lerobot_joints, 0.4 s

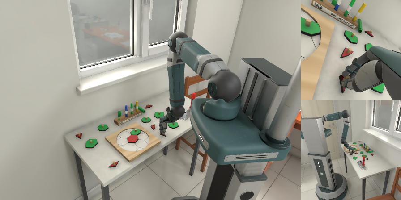R joints 73 72 124 -50 7, 186 -349 27, 5 8 -100, 20 -98 -7, 5, tips 15 35 125, 24 54 126, 7 56 126. Torso joints 791. Base. Camera 418 620 859, -13 -84 -52, -99 12 4
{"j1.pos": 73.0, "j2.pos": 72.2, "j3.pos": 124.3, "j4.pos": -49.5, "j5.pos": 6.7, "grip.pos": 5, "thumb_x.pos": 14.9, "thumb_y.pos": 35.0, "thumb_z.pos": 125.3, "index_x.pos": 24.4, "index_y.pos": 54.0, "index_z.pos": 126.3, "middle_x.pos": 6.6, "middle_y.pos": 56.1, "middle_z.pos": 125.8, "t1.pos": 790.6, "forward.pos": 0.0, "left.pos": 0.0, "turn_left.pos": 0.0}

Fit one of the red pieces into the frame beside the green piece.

{"j1.pos": 72.5, "j2.pos": 70.8, "j3.pos": 125.0, "j4.pos": -48.8, "j5.pos": 6.3, "grip.pos": 0, "thumb_x.pos": 15.1, "thumb_y.pos": 40.6, "thumb_z.pos": 123.2, "index_x.pos": 23.3, "index_y.pos": 52.9, "index_z.pos": 124.3, "middle_x.pos": 6.6, "middle_y.pos": 54.3, "middle_z.pos": 124.1, "t1.pos": 790.7, "forward.pos": -0.1, "left.pos": 0.0, "turn_left.pos": 0.0}
